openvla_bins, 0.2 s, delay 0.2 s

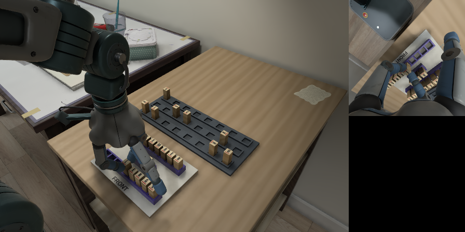R -108 100 553, 3 76 65, 68 -49 55, 11, tips 0 -14 157, 115 0 145, 0 15 157, -112 0 148. Base. Camera 499, -3 -76 -65

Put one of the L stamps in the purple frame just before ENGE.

128 131 131 128 128 128 0 128 128 128 128 128 128 128 128 128 128 128 128 128 128 128
